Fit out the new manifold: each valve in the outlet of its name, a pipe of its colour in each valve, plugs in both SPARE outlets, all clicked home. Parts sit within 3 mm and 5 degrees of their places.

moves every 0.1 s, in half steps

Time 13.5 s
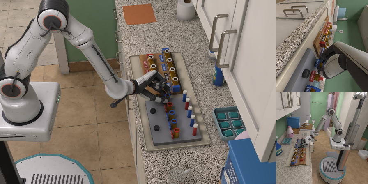C545 R531818565582556490512500599018t521546676i534585678m508586677r486558583l470558575e428688535

R500458512
R502444536r499502498l500501498
R504442562500500502500
R506450580
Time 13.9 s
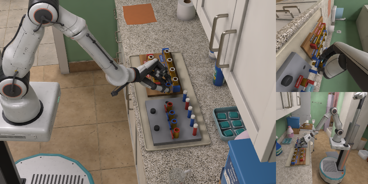C545 R533808575581557490513500599018t521546676i534585678m508586677r486559580l469559573e420684538

R506462590500502502500r500502499
R506468594502500502500
R505470596502500502500
R506474596502500504500
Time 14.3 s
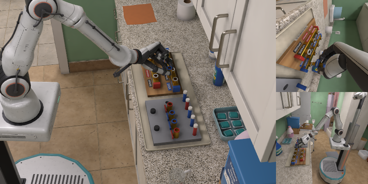C545 R534801596580559488514500599018t521546676i534585678m508586677r486561580l469559572e416683545

R504478596
R506482594500500502500
R506488594
R506492596502498502500
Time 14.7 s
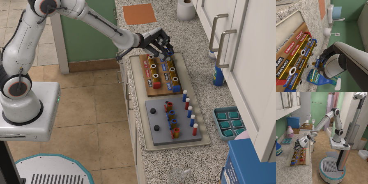C545 R536799617578561488515501599018t521546676i534585678m508586677r486561580l469559572e417685553

R504504580
R504512556
R500516528
R500512508
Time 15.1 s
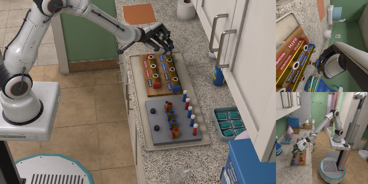C545 R537801628578561488514501599018t521546676i534585678m508586677r486561580l469559572e420689560

R498506498
hold
hold
hold
hold
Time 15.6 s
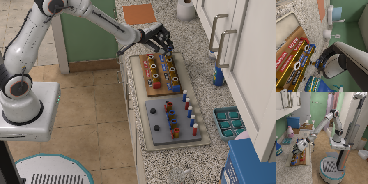C545 R537802628578561489514500599018t521546676i534585678m508586677r486561580l469559572e421689560

hold
hold
R500504498
R502510498
R502510498
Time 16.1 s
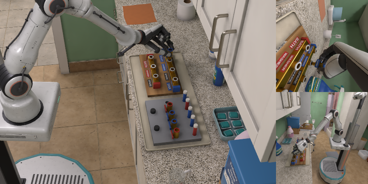C545 R538804628578561489514500599018t521546676i534585678m508586677r486561580l469559572e422690560

R500506498
R498508498
R498508498
R498504498
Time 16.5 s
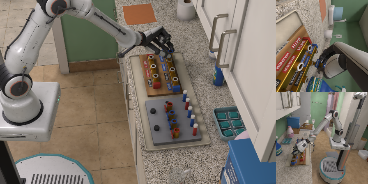C545 R538806628578561489514500599018t521546676i534585678m508586677r486561580l469559572e423691561

hold
Rt504521494m500490496
hold
R498498498t504525492i497485495m500489495
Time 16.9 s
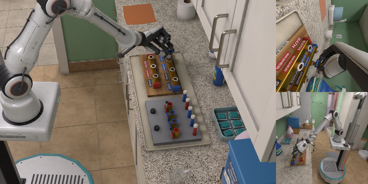C545 R538806628578561489514500599018t522546676i534585678m509586677r486561580l469559572e423691561

R498506494504494498500t503528491i497484495m500488495
R496516492508488496500t503528490
R492526492i497484494
R492532496502502500500
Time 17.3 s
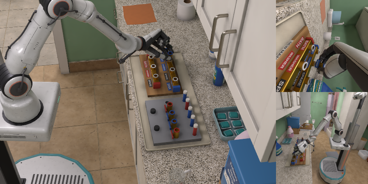C545 R537809627580560495509496600017t520546676i534584678m509586677r486561580l469559572e425692561

R490540498500512502500
R488550498500518502500t505529490i498486495m499488495
R490546496498516502500
hold
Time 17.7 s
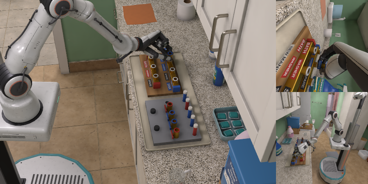C545 R536811628580558488518495598016t509547675i533582677m509586677r486561580l469559572e426694564

R498516492
R500498492498498506500
R502490494498496504500
R500486494
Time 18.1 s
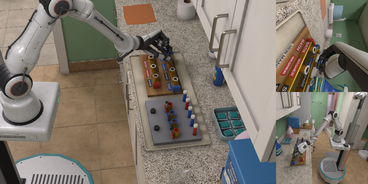C545 R537811628579560489516497599017t513547675i534583677m509587677r486561580l469559572e425693563

R500486496
Rt509528490
R500488496502500498500
hold
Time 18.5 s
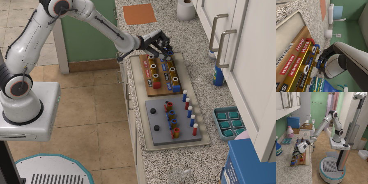C545 R537810628579561490516497599017t514547675i535584678m509587678r486561580l469559572e425693563

hold
R498492498t505521494i497489497m499490496
R498494498t502507498i499496499m500496499
Rt500499500i500501500m500501500
R500496498t500499500
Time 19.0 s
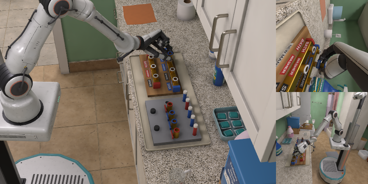C545 R537810628579560490516496599019t514546676i535585678m510588678r486561580l469559572e425693563

Rt500499500i500501500m500502500
Rt500498500i500502500m500502500
Rt500496500i500504500m500504500
Ri500504499m500502499
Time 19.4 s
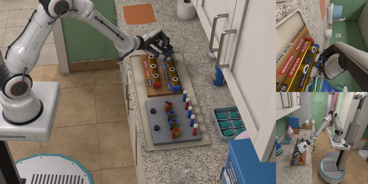C545 R537810627579560489516496599025t514543676i535588678m510591678r486561580l469559572e425693563

Rt502498500i500504500m500501500r500499502l500499502
Rt505499501i499502500r500498506l501496504
Rt505500500i499501500r500498504l501498507
Rt504500501r500498508l501499505
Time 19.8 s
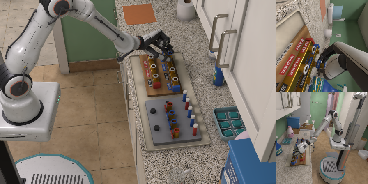C545 R537810628579560489516496599030t517541676i534591678m510592678r486559585l469556577e425693563

Rt504500500r500499507l501500503
Rr500498504l500500502
R494490498t503501500r500500502l500500502
R490474498l500500502
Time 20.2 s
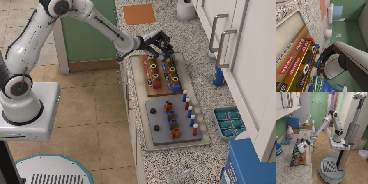C545 R537810627579560489516496599031t520539676i534592678m510592678r486557591l469556581e425692562

R488452490500498500500t502502500l501500502
R488428476500496500500
R490430450500496500500t499500500m499500500r500500501l501500502
R490452418500496500500t499500500
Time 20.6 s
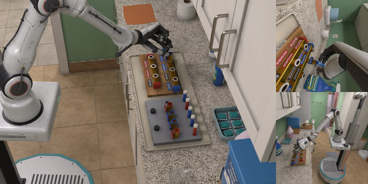C545 R535797623580560491513496599029t521541677i534592678m509592678r486557592l470556583e417686556

R493480396498496500500r500500501
R495496392r500500501
R495504392498498498500l500500501
R495510392498498498500
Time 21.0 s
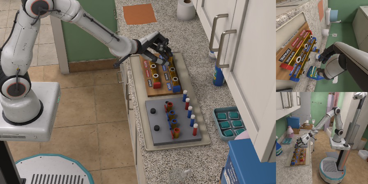C545 R533795601581559493510497599029t521541676i534592678m509592678r486557593l470556584e413681545

R493516392496500498500
R493520392
R493524392498504498500
R495526396498506498500
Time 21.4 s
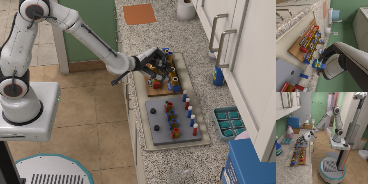C545 R532799578582557493510498599029t521541676i534592678m509592678r486557594l470556585e413680538

R495532398
R495536400496504500500
R494538414
R496538440
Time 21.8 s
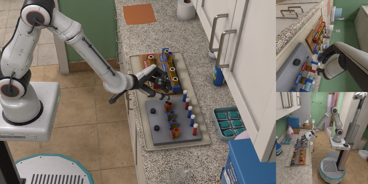C545 R531807557582557491512500599029t521541676i534592678m509592678r486557594l470556585e417682531

R498532464
R502518486
R500506498
hold
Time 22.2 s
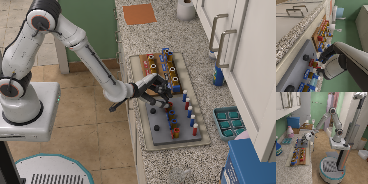C545 R531812553582557490512500599029t521541676i534592678m509592678r486557594l470556585e421684530

hold
R498498498500500498500
hold
hold
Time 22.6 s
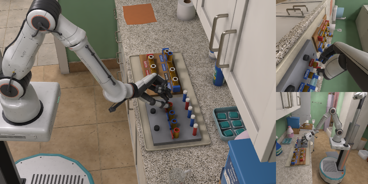C545 R531812553582556490512500599029t521541676i534592678m509592678r486557594l470556585e422685530

hold
R498498500
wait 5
R498496500
hold
R498498500
hold
hold
